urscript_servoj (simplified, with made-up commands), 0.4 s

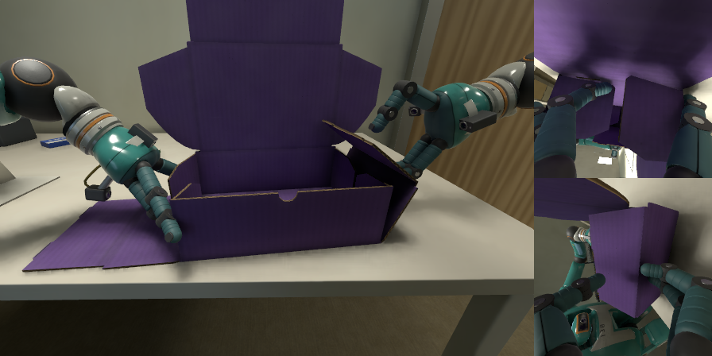R joints 59 64 -37 85 -43 69 -88, 508 -156 103, -9 92 -39, 11 -38 -92, 51, tips 0 -31 130, 12 30 131, -12 44 146. L joints 58 60 -41 102 -78 59 44, 481 102 21, 0 -73 -69, 99 9 -10, 126, tips 0 88 138, 12 -23 143, -12 -107 124. Torso joints 412. Base. Head 0 24. Camera 191 0 196, 91 0 -41, 0 -100 0
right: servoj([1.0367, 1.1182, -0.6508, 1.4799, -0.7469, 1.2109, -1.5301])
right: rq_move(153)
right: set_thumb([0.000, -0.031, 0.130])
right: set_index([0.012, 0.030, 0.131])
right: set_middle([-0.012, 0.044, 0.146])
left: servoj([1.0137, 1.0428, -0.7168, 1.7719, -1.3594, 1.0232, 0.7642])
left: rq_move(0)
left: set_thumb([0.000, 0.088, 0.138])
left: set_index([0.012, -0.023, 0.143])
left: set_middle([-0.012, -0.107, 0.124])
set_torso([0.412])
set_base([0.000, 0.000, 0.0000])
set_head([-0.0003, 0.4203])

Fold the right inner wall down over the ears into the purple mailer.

right: servoj([1.0351, 1.1006, -0.6579, 1.4697, -0.7527, 1.2064, -1.5353])
right: rq_move(160)
right: set_thumb([0.000, -0.027, 0.129])
right: set_index([0.012, 0.029, 0.131])
left: servoj([1.0112, 1.0334, -0.7340, 1.7656, -1.3797, 1.0219, 0.7683])
left: rq_move(9)
left: set_thumb([0.000, 0.084, 0.141])
left: set_index([0.012, -0.022, 0.144])
left: set_middle([-0.012, -0.107, 0.126])
set_base([0.000, 0.000, 0.0001])
